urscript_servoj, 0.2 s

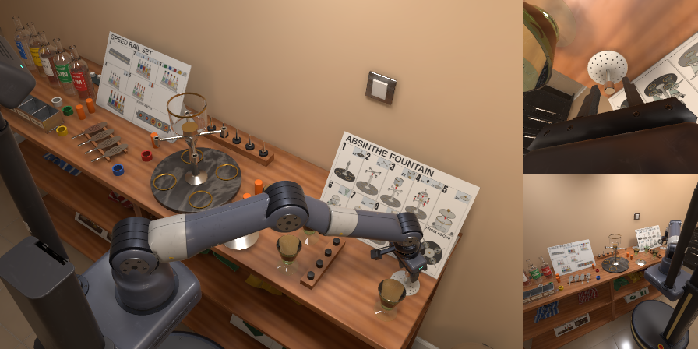R joints 48 80 27 5 58 -19, 557 -524 62, 22 -14 -97, 51 86 -1, 43. Torso joints 539. Base. Camera -369 -670 1290, 58 41 -71, 58 -82 0
servoj([0.8331, 1.3961, 0.4773, 0.0828, 1.0165, -0.3364])
rq_move(155)
set_torso([0.539])
set_base([0.000, 0.000, 0.0000])

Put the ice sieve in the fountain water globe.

servoj([0.8328, 1.3974, 0.4746, 0.0825, 1.0189, -0.3357])
rq_move(248)
set_base([0.000, 0.000, -0.0003])
